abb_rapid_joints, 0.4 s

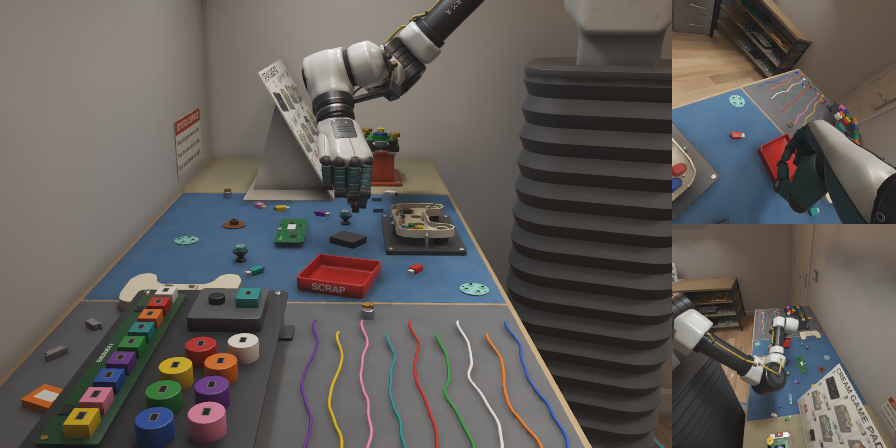R joints -1 44 105 62 -64 -27, 435 -360 93, 3 3 -100, 82 57 4, 0, tips 17 36 106, 19 55 108, 7 44 70, -10 41 63, -21 40 57. Torso joints 438. Base. Camera 1312 -57 372, -89 -34 -31, -36 93 0
MoveAbsJ [-1.1,44.2,105.3,61.9,-63.8,-26.6], vmax, fine, tool0;
g_MoveTo 0.0;
Set_thumb [17.1,35.6,106.2];
Set_index [18.7,54.9,107.9];
Set_middle [6.5,43.9,70.0];
Set_ring [-9.8,40.9,62.7];
Set_little [-21.3,40.0,56.9];
Set_torso [437.6];
Set_base [0.0,0.0,0.0];

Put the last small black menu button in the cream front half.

MoveAbsJ [-5.7,50.8,106.5,79.7,-68.4,-51.7], vmax, fine, tool0;
Set_thumb [17.2,36.9,105.7];
Set_index [18.6,53.4,107.1];
Set_middle [6.4,43.8,70.6];
Set_ring [-9.9,40.5,62.7];
Set_little [-21.1,40.1,56.9];
